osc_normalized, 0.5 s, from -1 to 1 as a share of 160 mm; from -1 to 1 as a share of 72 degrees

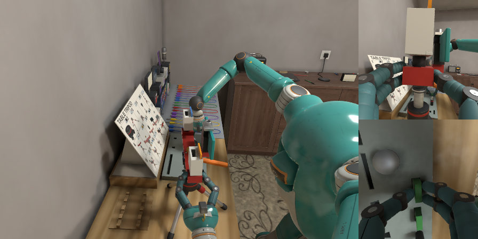R 413 -385 50, -14 1 -99, -99 0 14, 10, tips 0 -14 146, 12 14 146, -12 13 147. L 443 123 276, 18 -92 34, -98 -19 0, 35, tips 0 27 145, 12 -26 146, -12 -25 146. Base. Camera 453 655 747, 6 -88 -47, -100 -8 1

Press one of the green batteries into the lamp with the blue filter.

[0.000, 0.000, 0.000, 0.000, 0.000, 0.000, 1.00, 0.000, 0.155, -0.094, 0.000, -0.112, -0.056, 0.000, -0.119, -0.063, 0.000, 0.000, 0.000, 0.000, 0.000, 0.000, 0.67, 0.000, 0.000, 0.000, 0.000, 0.000, 0.000, 0.000, 0.000, 0.000, 0.000, 0.000, 0.000]
